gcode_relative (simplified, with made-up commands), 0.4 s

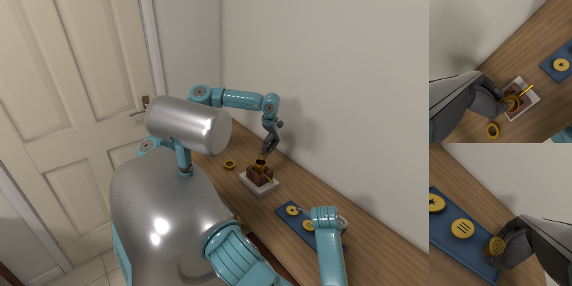R 499 -267 875, 0 0 -100, 100 -7 0, 43, tips 15 17 125, 21 75 125, 4 75 125. L 532 113 1000, -56 0 -83, -83 0 56, 3, tips 16 -40 123, 20 -58 124, 4 -58 124. Base. Camera -109 -479 1676, 44 68 -59, 83 -56 -3

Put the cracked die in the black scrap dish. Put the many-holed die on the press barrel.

T1 G91 G1 X0.0 Y0.0 Z0.0 A0.0 B0.0 C0.0 S28.4
T1 M100 (middle) 0.0 -1.2 -0.6
T2 G91 G1 X1.6 Y0.1 Z2.9 A0.0 B0.0 C0.0 S0.0
